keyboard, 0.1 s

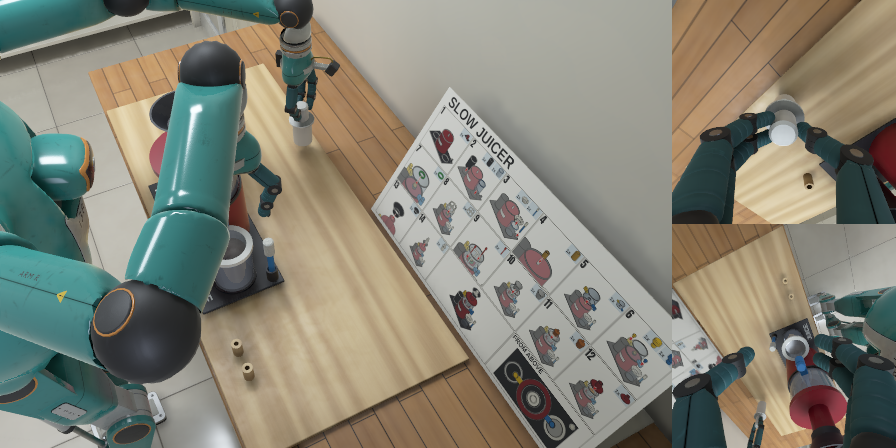R -146 681 579, -2 100 0, -99 -2 -12, 65, tips 0 -42 145, 12 41 147, -12 41 147. L -77 876 1022, 1 100 3, -31 3 -95, 22, tips 0 21 145, 12 -18 146, -12 -18 146. Base. Camera 1007, 0 78 63, 100 0 0

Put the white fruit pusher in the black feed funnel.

L> r22 x15
